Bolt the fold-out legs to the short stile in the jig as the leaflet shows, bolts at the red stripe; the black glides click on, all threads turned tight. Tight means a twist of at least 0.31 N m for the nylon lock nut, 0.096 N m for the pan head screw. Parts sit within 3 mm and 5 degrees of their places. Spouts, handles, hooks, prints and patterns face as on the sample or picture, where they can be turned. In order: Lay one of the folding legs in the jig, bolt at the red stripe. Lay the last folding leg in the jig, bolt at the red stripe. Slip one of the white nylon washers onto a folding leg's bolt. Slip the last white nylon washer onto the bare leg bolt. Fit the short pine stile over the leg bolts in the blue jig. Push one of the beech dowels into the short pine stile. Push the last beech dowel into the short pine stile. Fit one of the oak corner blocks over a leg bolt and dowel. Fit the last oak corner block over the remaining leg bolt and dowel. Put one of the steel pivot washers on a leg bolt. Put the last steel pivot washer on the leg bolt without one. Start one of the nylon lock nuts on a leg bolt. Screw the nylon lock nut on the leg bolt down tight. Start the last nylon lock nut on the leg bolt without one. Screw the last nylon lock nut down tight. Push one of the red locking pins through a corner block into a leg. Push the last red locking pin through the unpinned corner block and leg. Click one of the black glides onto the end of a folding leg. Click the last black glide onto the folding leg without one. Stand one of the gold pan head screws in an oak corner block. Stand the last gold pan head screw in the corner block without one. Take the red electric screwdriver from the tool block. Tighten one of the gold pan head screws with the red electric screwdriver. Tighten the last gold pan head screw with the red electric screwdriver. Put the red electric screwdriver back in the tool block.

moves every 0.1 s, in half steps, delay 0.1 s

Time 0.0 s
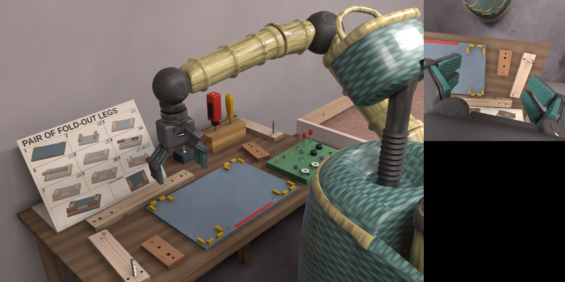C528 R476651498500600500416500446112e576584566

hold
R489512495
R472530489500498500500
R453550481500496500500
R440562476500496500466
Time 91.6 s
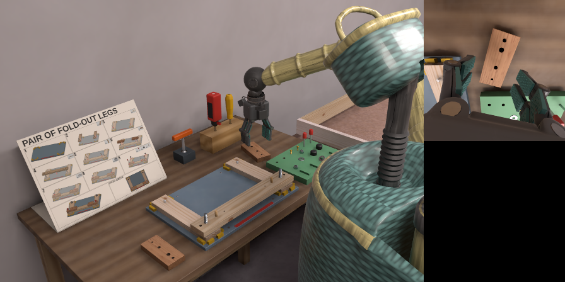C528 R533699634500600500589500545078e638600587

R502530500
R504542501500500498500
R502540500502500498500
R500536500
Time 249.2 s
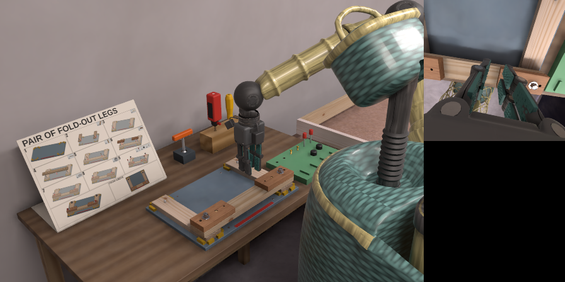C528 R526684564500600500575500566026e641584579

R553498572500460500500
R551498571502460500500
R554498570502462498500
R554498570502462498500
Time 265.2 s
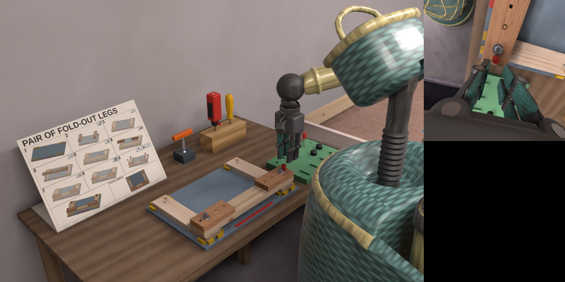C528 R557685583499600500436499577025e677605580

R530484564500534498500
R532490567500536498500
R532496565500536500500
R532498567500536500500
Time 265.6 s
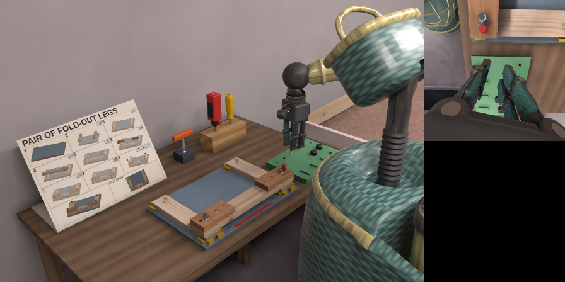C528 R564683597499600500458500591025e682607578

R532498569500536498500
R532498567502536498500
R532500565502536498500
R534502565500536500500
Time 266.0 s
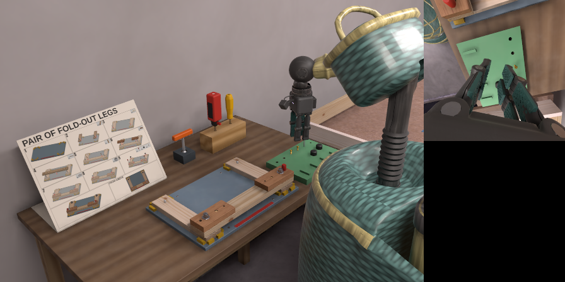C528 R571682612500600500484500599025e686609577

R534504567500536500500
R532506567500536500500
R530506566502536498500
R529510562502534498500e501512504
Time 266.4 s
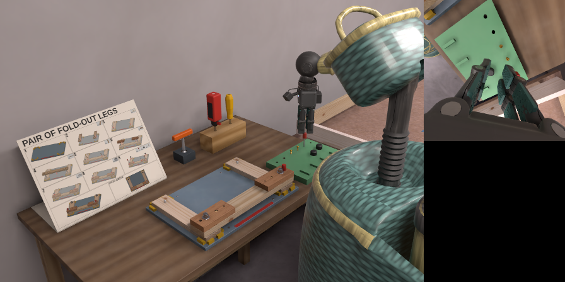C528 R578684627500600500511500599025e687610577

R526514555500530498500
R521520542500520500500
R512524527502510500500
R506516512
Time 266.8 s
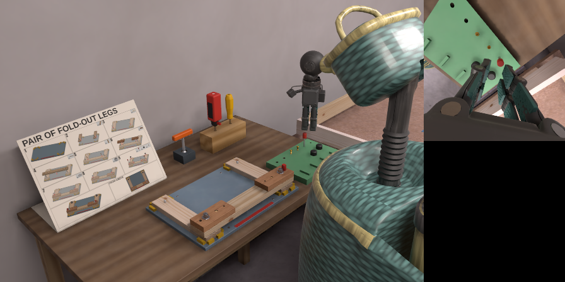C528 R583688636500600500526500596025e687613578

hold
hold
hold
R500514500
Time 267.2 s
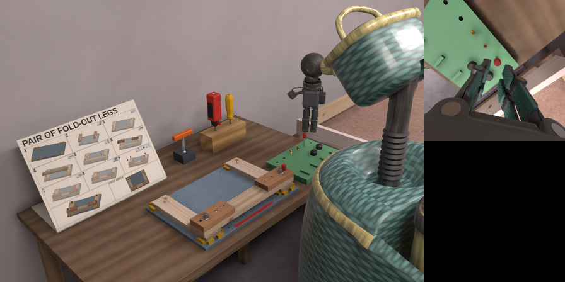C528 R583689637500600500526500596025e687613578

R500528502
R500530502
R500522500
R500514498
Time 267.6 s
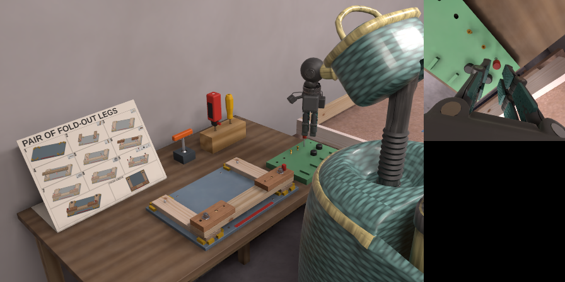C528 R583694637500600500526500596025e687615579

R498508498
R498504498
hold
hold
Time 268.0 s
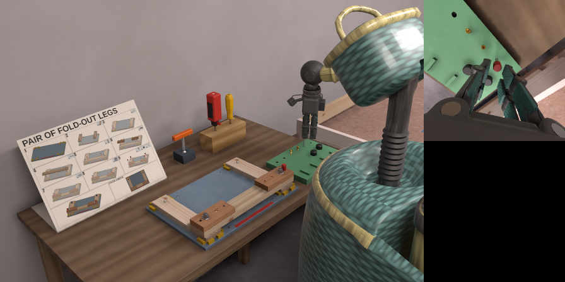C528 R583696637500600500526500596025e687615579

R498498500502500500483
hold
R500498500500500500500
hold
hold
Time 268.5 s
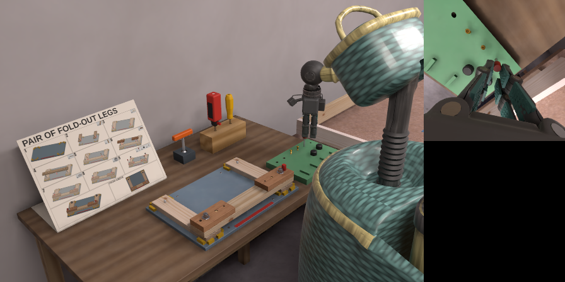C528 R583696637500600501526499596014e687615579

R498500498
hold
hold
hold
R500476498
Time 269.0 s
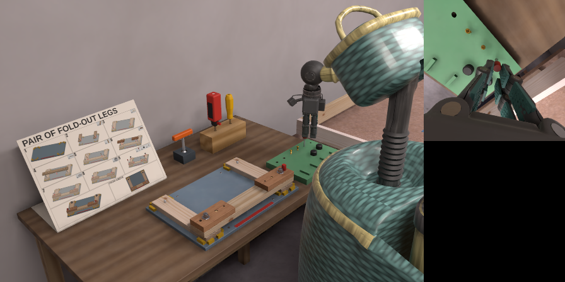C528 R583696637500600501526499596014e687615579

R497454493500502500500
R488446471500506500500
R478454446500514498500
R466458425500524498500
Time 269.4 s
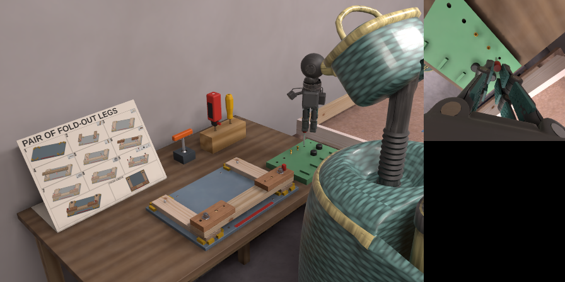C528 R581686631500600501532499595014e688611577

R457460408498530500500
R453462401498534500500
R450466403498536500500
R448468406498536500500e478468497
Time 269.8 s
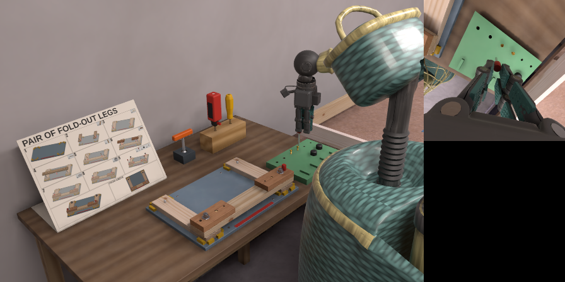C528 R572678612500600502553498585014e686604575

R446470406498536502500
R445470408498536502500
R443470407498536500500
R439470406498536500500
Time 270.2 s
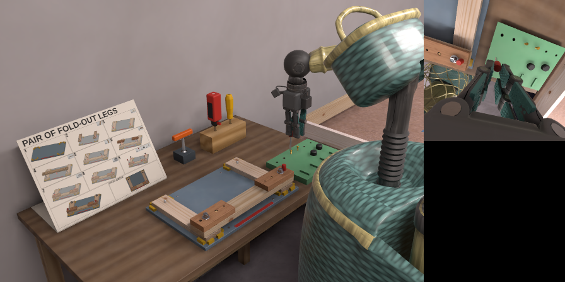C528 R560672592500600501574499567014e678594574

R437472408500534500500
R436472410500534502500
R434472411498536502500e434446491
R434474413498536502500e429446488
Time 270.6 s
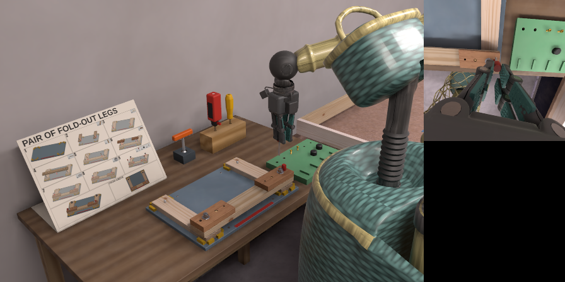C528 R547666572500600501589499546014e665582571

R432476413498536500500e422442482
R430478412500536500500e417440477
R427478414500536502500
R425480415500534502500
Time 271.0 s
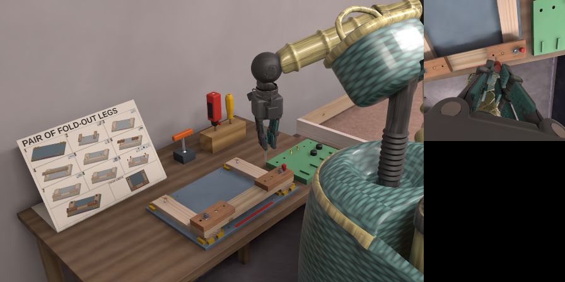C528 R533661553501600501598499521014e648569566

R425482417498534502500
R420484418498536502500
R418486420500536502500
R417490422500536502500
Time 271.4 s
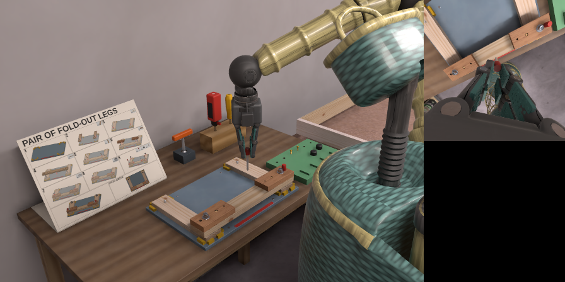C528 R517658536501600501600499495014e627557557

R417494424500536502500
R414500425500534502500e400470451
R414510425500534502500
R413526431500536502500
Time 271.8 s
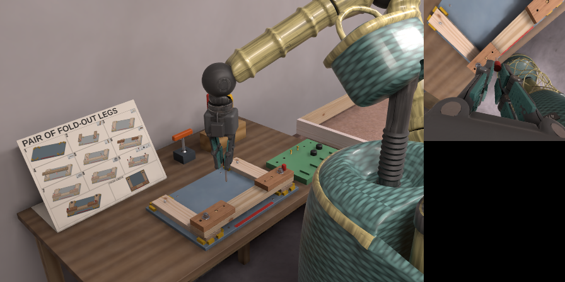C528 R499658519501600501595500469014e606549545

R418540438500534502500
R433560450500528502500
R450572466500522502500
R471568481500512502500
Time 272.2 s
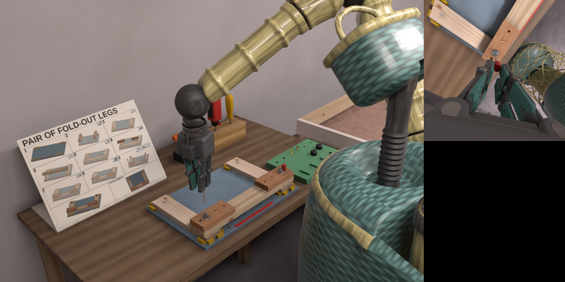C528 R485670508501600501586500450014e585549535

R485552493500504502500
R496528499
hold
hold
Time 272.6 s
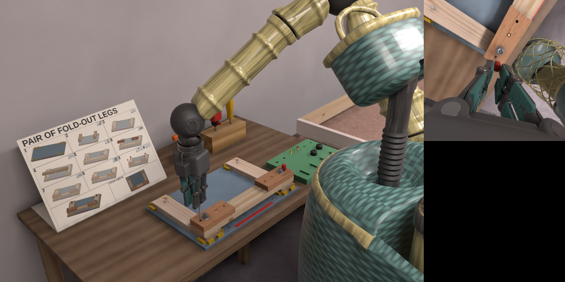C528 R484677507500600501586500448014e580551534

hold
hold
R498504500
R498506500498500500500
R498508500
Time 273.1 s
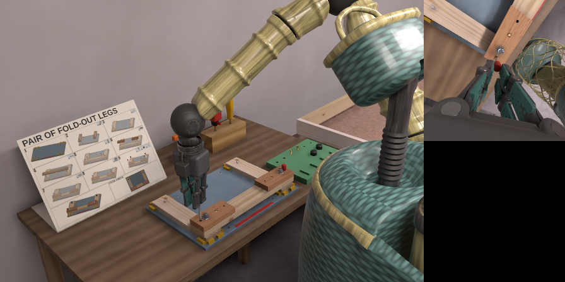C528 R483678507500600500586500448014e579551534

R500510502
R500510500
R500510498
R500510500
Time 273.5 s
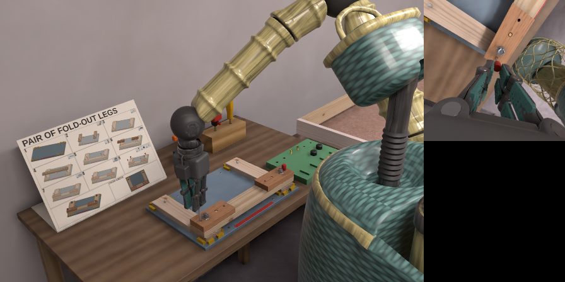C528 R483680507500600500586500448014e578552535

R500510500
R500510500
R500510500
R500512500
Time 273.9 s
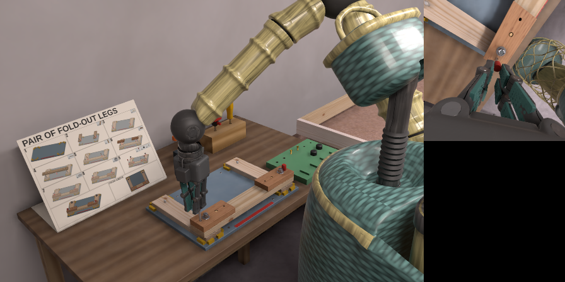C528 R483682507501600500586499448014e577553535

R500512500
R500510500
R500510500
R500510500
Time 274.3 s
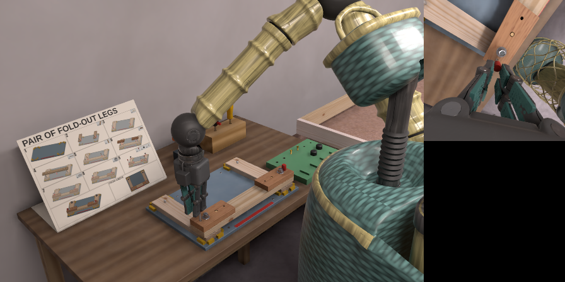C528 R483684507500600500586499448014e576554535

R500510500
R500510500
R500510500
R500510500
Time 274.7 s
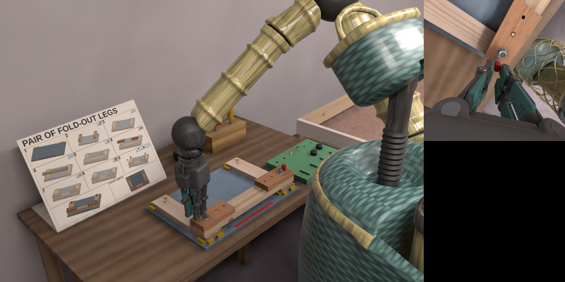C528 R483687507501600500586499448014e574554535

R500510500
R500510500
R500510500
R500510498
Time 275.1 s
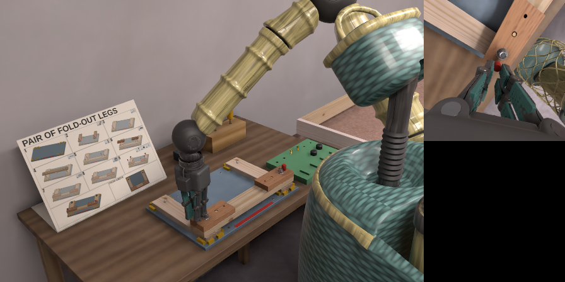C528 R483689507500600500586499448014e573555535

R500510498
R500510500
R500510500
R500510500
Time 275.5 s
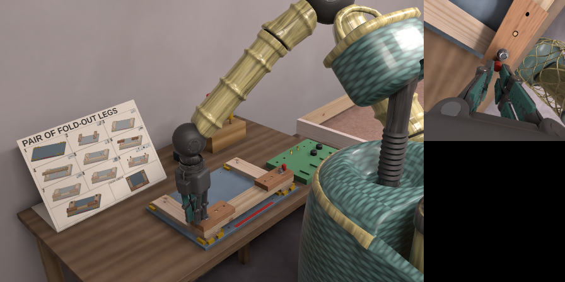C528 R483691507501600500586499448014e572556535

R500510500
hold
hold
R500502500500500500511
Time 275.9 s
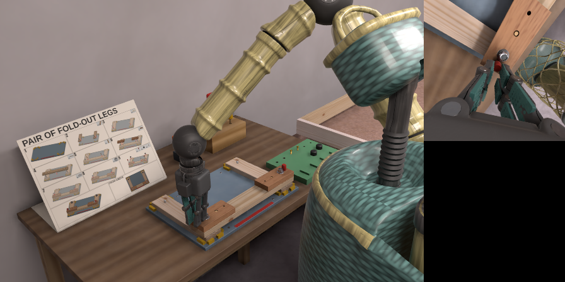C528 R483692507500600500586500448014e571556535

hold
hold
hold
R500500500
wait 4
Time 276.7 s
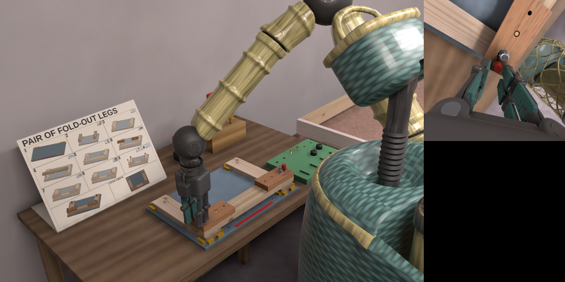C528 R483693507500600500586500448025e571556535

R502500500
hold
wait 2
R500484498
R503468503
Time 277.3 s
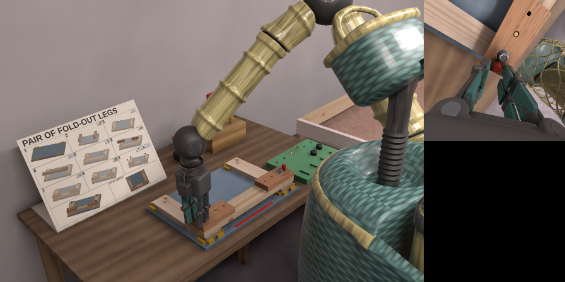C528 R484693507501600500586499448025e572556535

R514464528
R528472558500500500511
R543484584
R552492594
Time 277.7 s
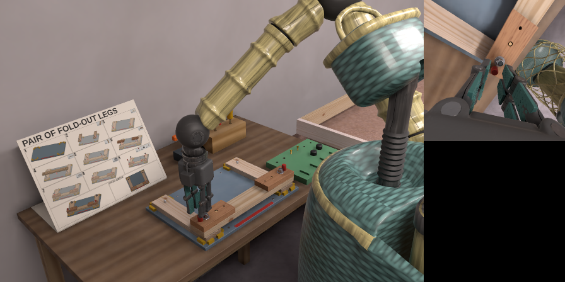C528 R488686516500600500586500448032e583554541

R556498595
R556500595
R558502595
R561502594
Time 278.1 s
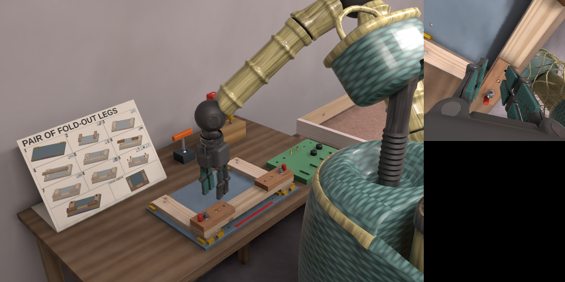C528 R499686536500600500586500448036e599557552

R564502590
R565504591
R566504589
R568504587
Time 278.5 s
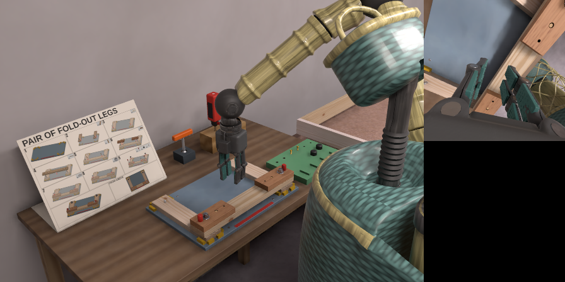C528 R513686557500600500586500448036e615560560

R569504585
R571506586
R571506586500500500500
R573506584
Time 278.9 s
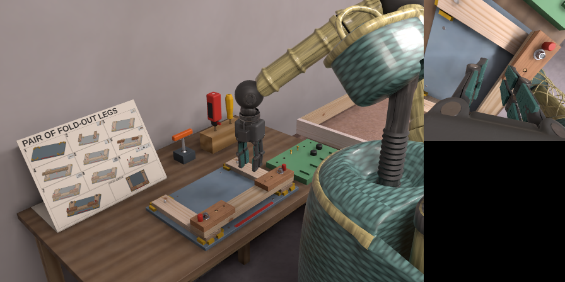C528 R528688576500600500586500448036e632565565

R576506581
R576508581
R576508579
R579508577
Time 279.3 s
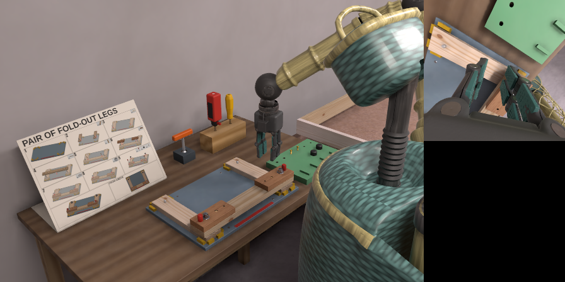C528 R544689593500600499586500448036e648571568

R579508575502500500500
R582510574
R584510572
R582510570
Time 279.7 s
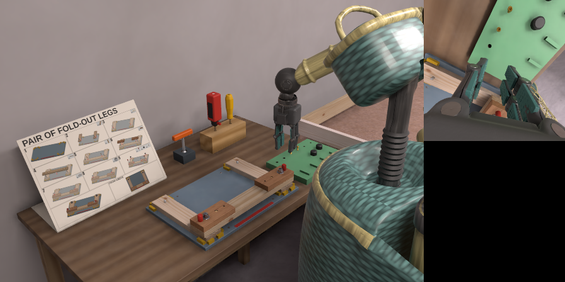C528 R562692610500600500586500448036e664578569

R583512568
R585514567
R584516562
R575518556
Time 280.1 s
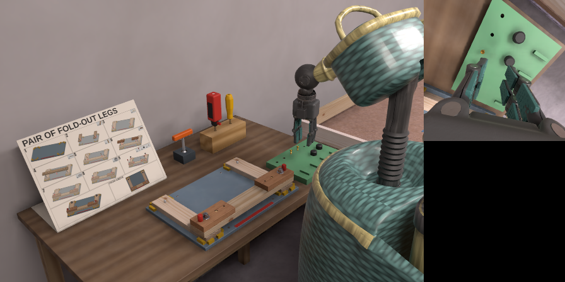C528 R581695625500600500586500448036e676586569

R558520542
R537520525
R516512510
hold
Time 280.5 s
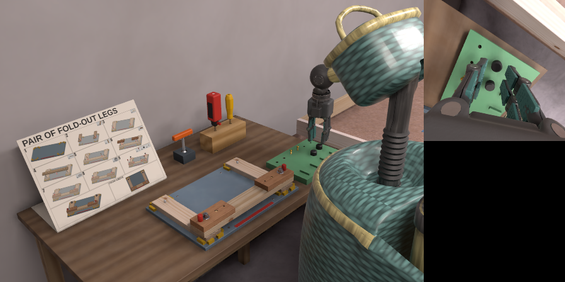C528 R592699633500600500585500448036e682590569

hold
hold
hold
hold
R502514500
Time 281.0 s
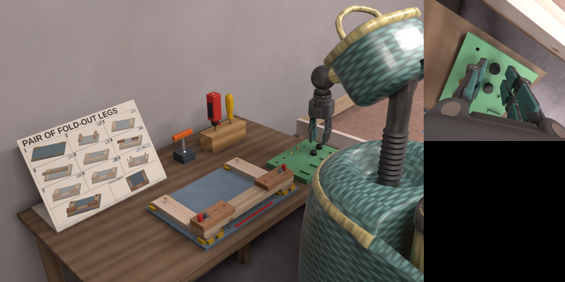C528 R592699633500600500585500448036e681590569

R503526503
R502530502
R500522500
R498514498
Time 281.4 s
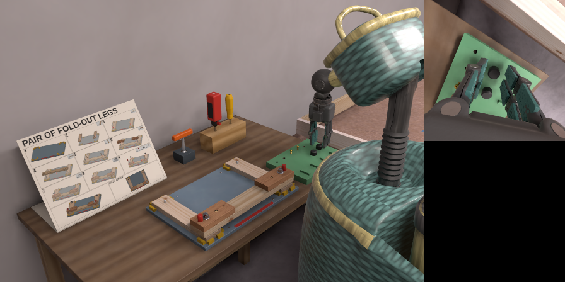C528 R593704634500600500586500448036e681592571

R498508498
hold
hold
R500498500500500500473
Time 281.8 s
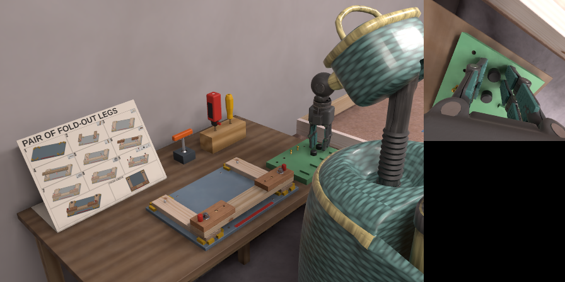C528 R593706634500600500585500448036e680592571

hold
hold
hold
hold
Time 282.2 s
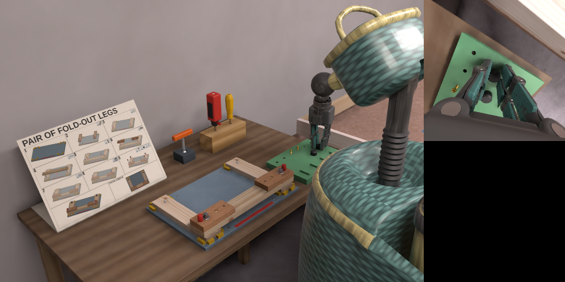C528 R593706634500600500586500448021e680592571

hold
R498488498
R495476497
R472464489
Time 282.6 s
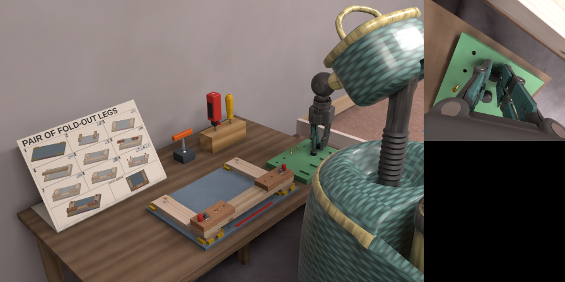C528 R593704634500600500585500448021e681591571

R445458481
R418460473
R401468467
R393476463
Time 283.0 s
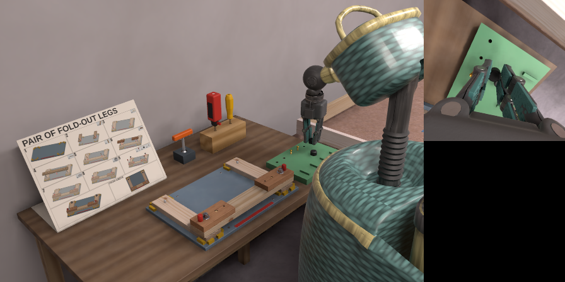C528 R579696629500600500585500448021e669585572

R393480463
R393482465
R391484465
R393486465
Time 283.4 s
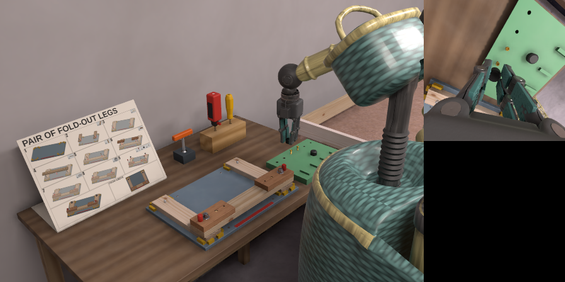C528 R557693621501600500585500448021e651579574

R393486463
R393488463
R393492463
R397498466
